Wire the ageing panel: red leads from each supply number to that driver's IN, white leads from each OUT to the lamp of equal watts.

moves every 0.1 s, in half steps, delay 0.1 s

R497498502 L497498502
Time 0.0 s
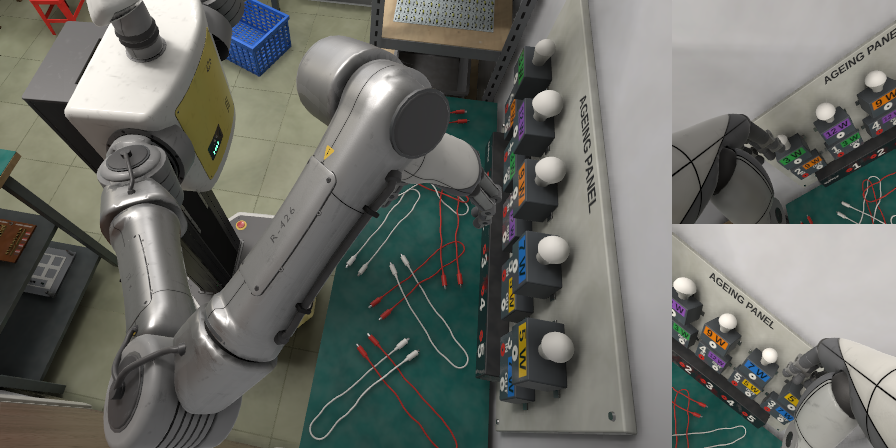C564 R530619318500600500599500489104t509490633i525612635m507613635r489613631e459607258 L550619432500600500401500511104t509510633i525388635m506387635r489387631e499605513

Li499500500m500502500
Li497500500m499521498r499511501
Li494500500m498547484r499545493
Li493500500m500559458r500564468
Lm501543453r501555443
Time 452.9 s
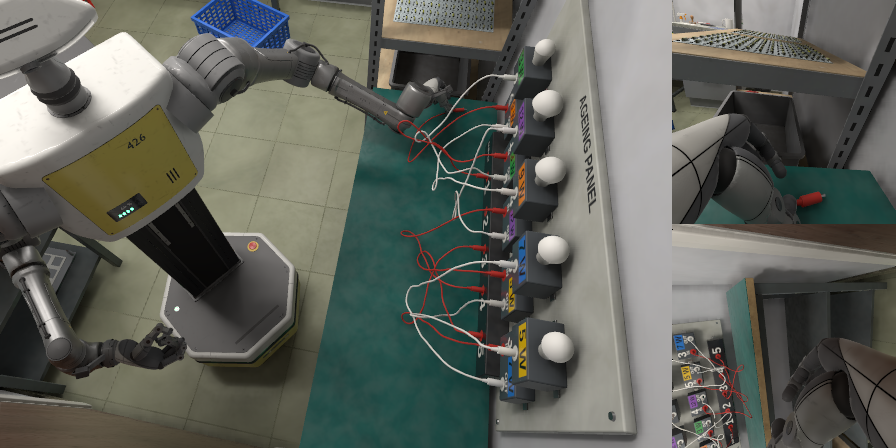C564 R400750300577469555558570458011t517532622i518570623m507547580r489543571e300721354 L587756485567574503505500400011t517468622i518431624m507453580r489457571e470704474

hold
L499496498500500500500
L499498498
L507502500
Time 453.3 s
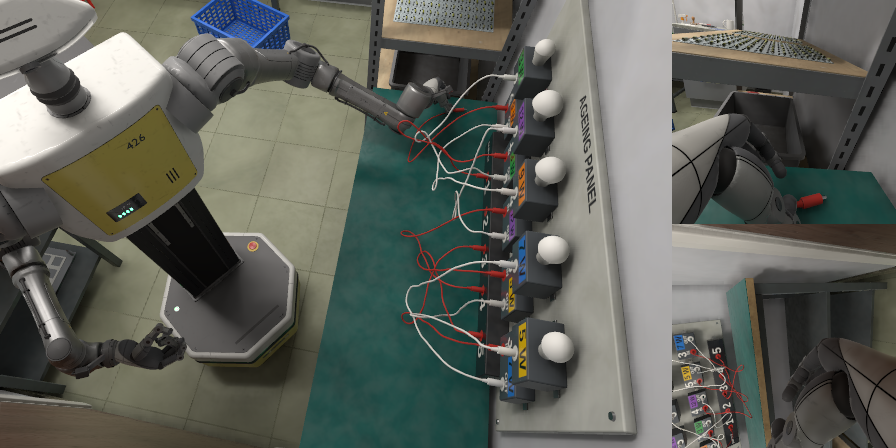C564 R400750300577468555558570458011t517532622i518570623m507547580r489543571e300721354 L587756485567574504505500400011t517468622i518431624m507453580r489457571e470704474

L516506499500498500500
L531514500
L539520499500496500500
L535522500
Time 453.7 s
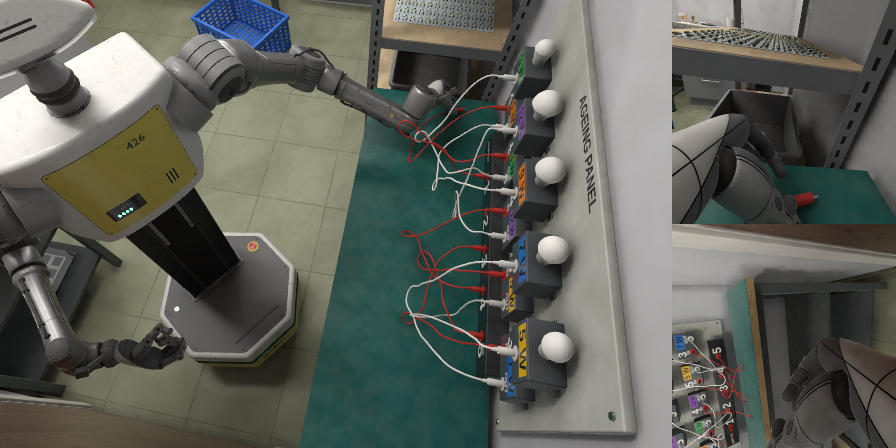C564 R400750300577468555558570458011t517532622i518570623m507547580r489543571e300721354 L593759486567574505507500400011t517468622i518431624m507453580r489457571e476706469

L526524500
L512524500
L502520499
L499514498
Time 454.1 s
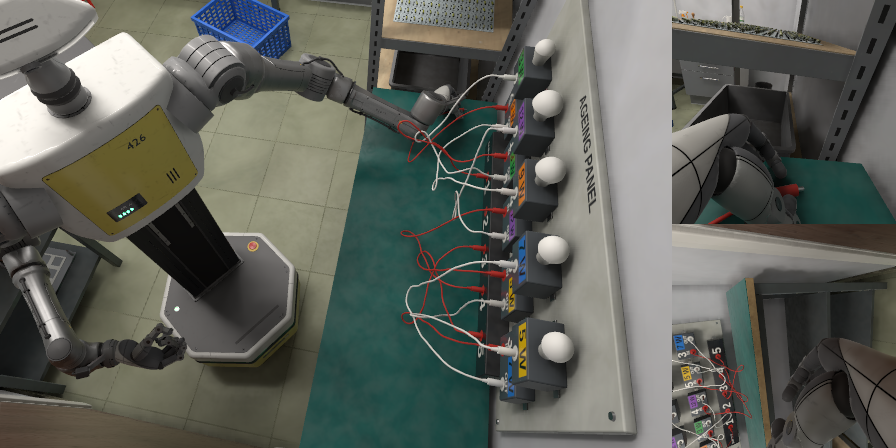C564 R400750300577468555558570458011t517532622i518570623m507547580r489543571e300721354 L597765486567574505508500400011t517468622i518431624m507453580r489457571e481708464

L497510499
hold
L497502499500498500500
Lt500499500i500502500
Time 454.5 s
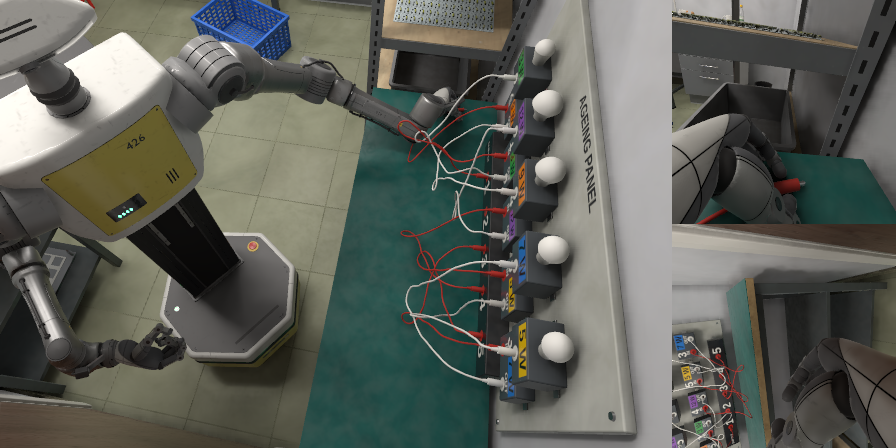C564 R400750300577468555558570458011t517532622i518570623m507547580r489543571e300721354 L597766485567574505508500400010t517468622i518431624m507453580r489457571e481709463

Lt500496500i500505500
Li500505500
L498500501i501505500
Lt501496500i501505500
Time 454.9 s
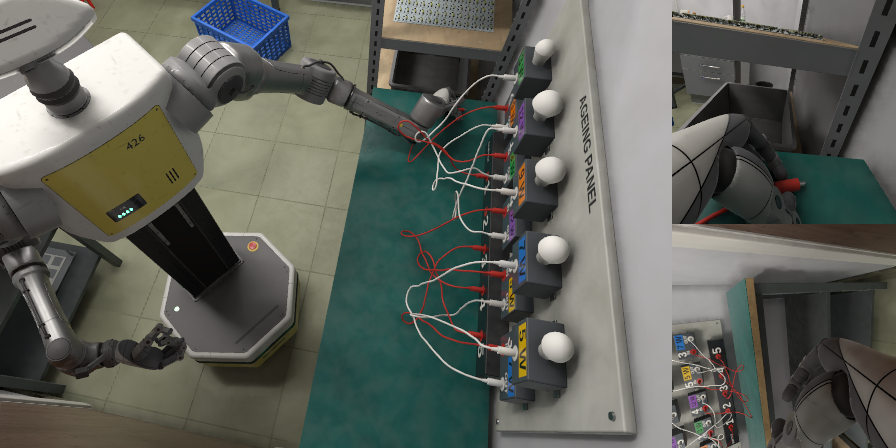C564 R400750300577468555558570458011t517532622i518570623m507547580r489543571e300721354 L597766485567574505508500400006t517465622i518435624m507453580r489457571e481709463

Lt501496500i501505500
Li500505500
Lt500498499i500503498
Lt500494498i501507496m500500497r500500498
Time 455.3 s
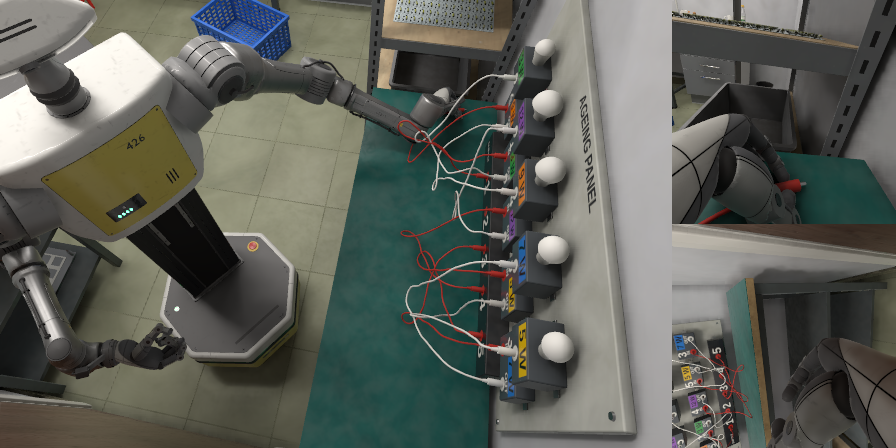C564 R400750300577468555558570458011t517532622i518570623m507547580r489543571e300721354 L597766486567574506508500400002t517464622i519438624m507453580r489457571e481709463

Lt501489496i502511493r500500497
Lt501488496i502511494m500500496r500500497
Lt501488496i502511495m500500497r500500497
Lt501488496m500500497r500500497
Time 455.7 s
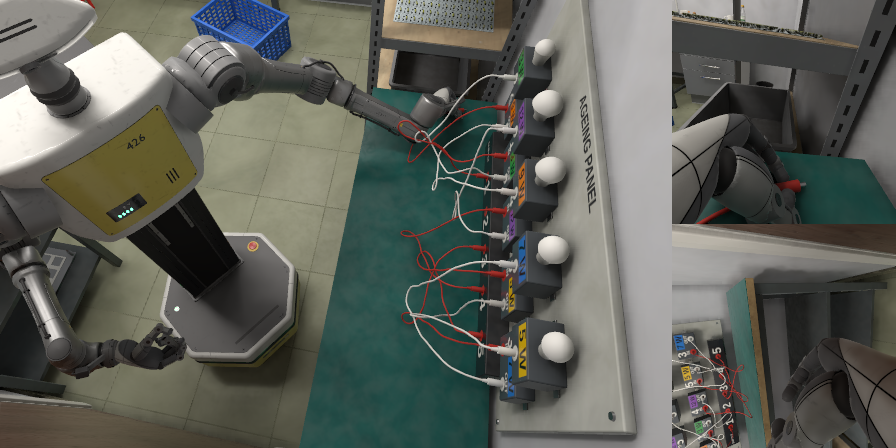C564 R400750300577468555558570458011t517532622i518570623m507547580r489543571e300721354 L597766486567574506508500400000t518463622i519440623m507452576r489457568e481709463

Lt501488496m500500497r500500497
Lt501488496m500500497r500499497
Lt501488496m500500497r500499497
L499494498t501488496m500500497r500499497
L497486499t501488496m500500497r500499497e497490511
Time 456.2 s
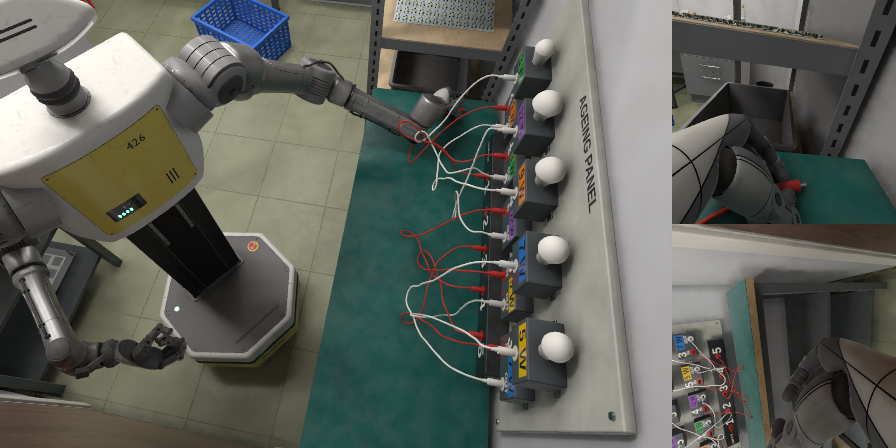C564 R400750300577468555558570458011t517532622i518570623m507547580r489543571e300721354 L597766486567574506509500400000t518462622i519440623m507452572r489456564e481709463

L485470498497502499500t500492497i501507496m500500497
L466460495494502501500t500496499i501504498m500499497r500499498
L438458491489502502500t500495499i501505498r500499499
L414460487484504501500t500494498i501507497e416484559
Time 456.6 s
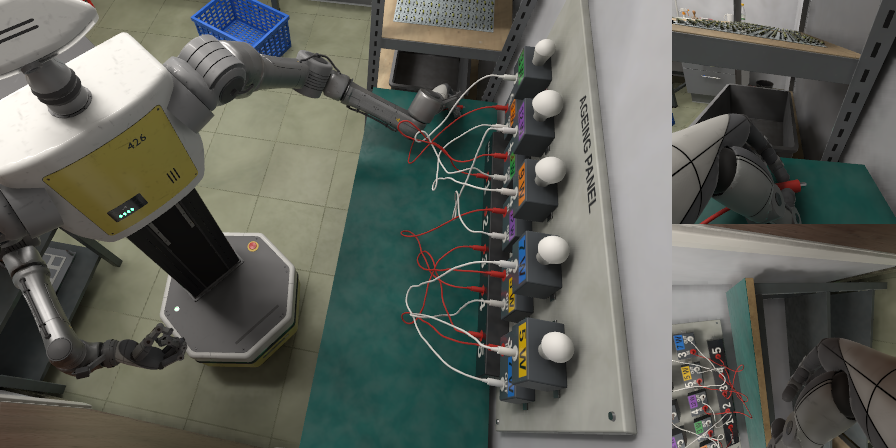C564 R401750300577468555558570458011t517532622i518570623m507547580r489543571e300721354 L594761485566575503508498400001t518462622i519439624m507452569r489455561e477706468

L400462487479504501500t500492497i501508496e405478559
L397462486478504502500t500491496i501509495r500499500e402478551
L402466478478506502500t501489496i502510495e406478542
L409470467479506504500t500488496i502511494e412488529
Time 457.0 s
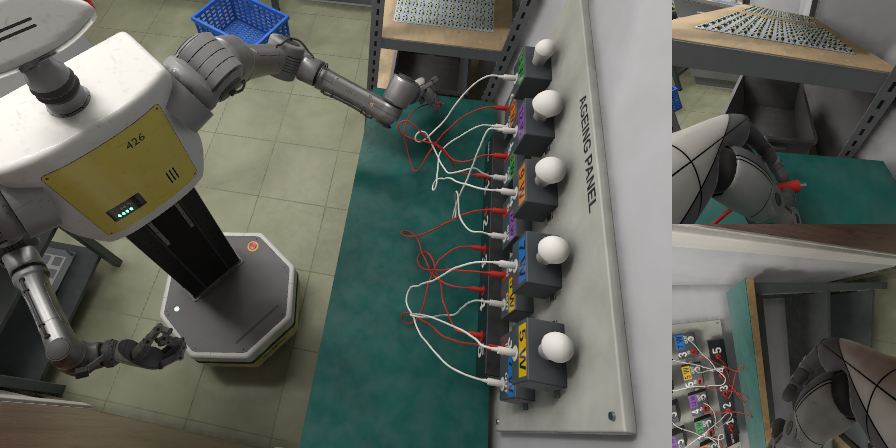C564 R400750300577468555558570458011t517532622i518570623m507547580r489543571e300721354 L571752481565575490505482402001t518462621i519439623m507451567r489454560e452701482

L421478445479504504500t500489496e425518497
L435486425479504501500t500488496i502512494e439532481
L444490410479504501500t500488496e453526482
L447492403479506504500t500488496e464520484
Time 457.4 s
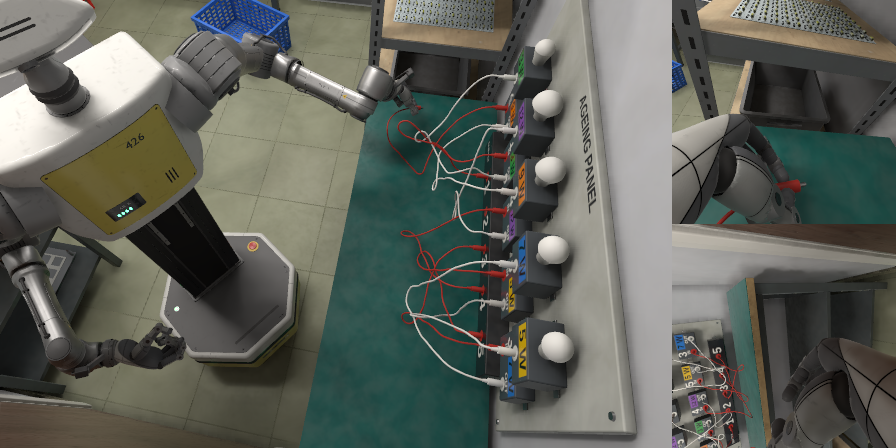C564 R400750301577468555558570458011t517532622i518570623m507547580r489543571e300721354 L556748470564573478503469405000t518462622i519440623m507451567r489453560e440705481

L449494402479506504500t500488496e471520483
L452496403478504502500t500488496e474522481
L460498398478504502500t500488496e478544460
L471502396478506502500t500488496e487560440
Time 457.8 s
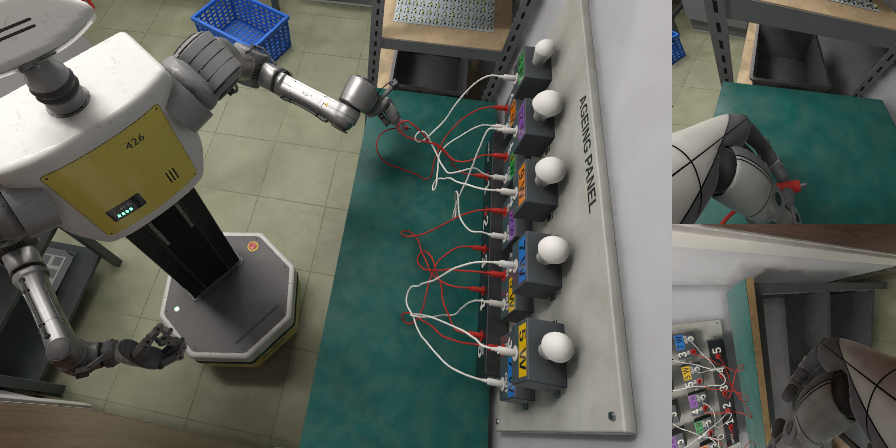C564 R400750301577468555558570458011t517532622i518570623m507547580r489543571e300721354 L545747449562570465501455411000t518462622i519440623m507451567r489453560e433709477

L482504391478506502500t500488496
L491506390479506504500t500488496
L497508392479506504500t500490496i502510495e515550432
L500510394478504502500t500491497i502509496e512554417
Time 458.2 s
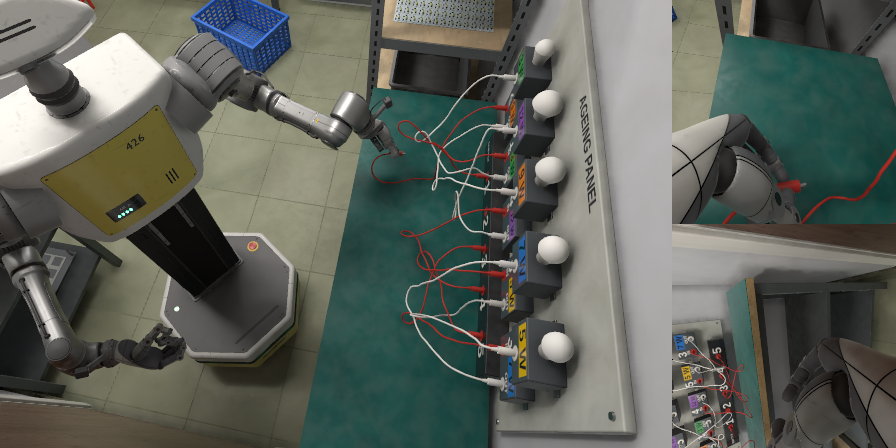C564 R400750300577468555558570458011t517532622i518570623m507547580r489543571e300721354 L540747426560564452498441419000t518462622i519440623m507451567r489453560e433721465

L519508406478504502500t500495498i501505498r500500499
L542508423479506501500t500495498
L569506441479506501500t500495498
L590506456479504504500t500493498i501507497e584508472
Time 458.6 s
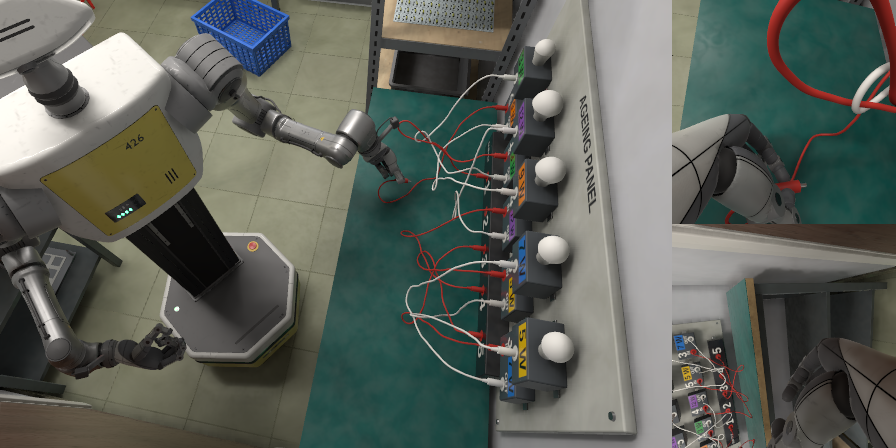C564 R400750300577468555558570458011t517532622i518570623m507547580r489543571e300721354 L546749403557555439496427431001t518463622i519439624m507451567r489453560e443731448

L602502463479504504500t500491497i501508496r500500501e591500477
L604496466479504501500t500490497i502509496e590496475
L599488467479504501500t500489496i502510495e588492471
L593480461479504501500t500488496i502512494e587488470
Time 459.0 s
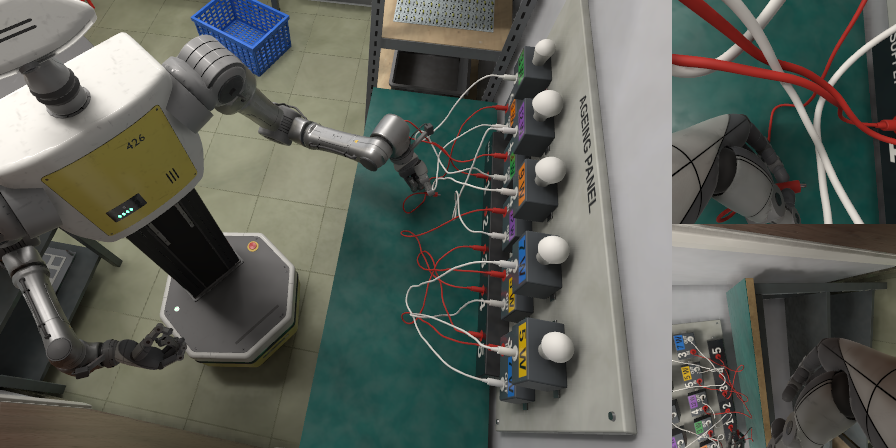C564 R401750300577468555558570458011t517532622i518570623m507547580r489543571e300721354 L565750395554547430496418443001t518462622i519439624m507451567r489453560e458731444

L582474454482502502500t500488496e579486465
L564474448484502501500t500488496
L541480456488502500500t501488496
L522488470t501488496i503512494
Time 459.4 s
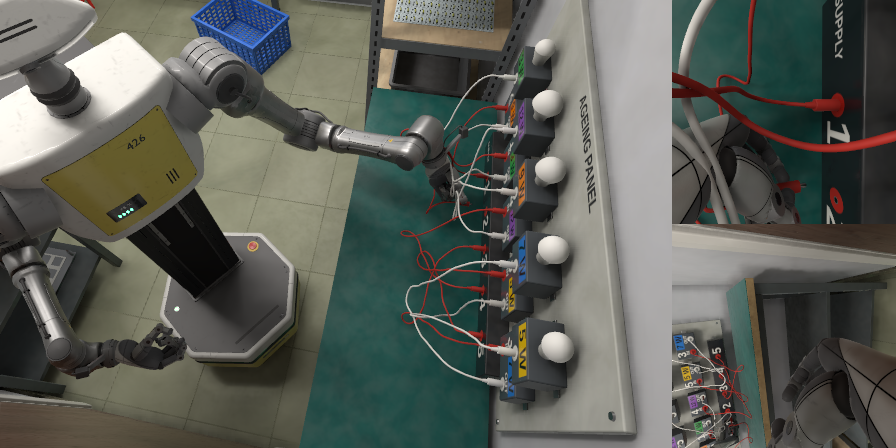C564 R401750300577469555558570458011t517532622i518570623m507547580r489543571e300721354 L585744383551536422496410456000t518462622i519440624m507451567r489453561e477728434

L506494487497500499500t501490497i502511495
Lt500494498i501507497r500500499
Lt500495498i499506497
Li501506497
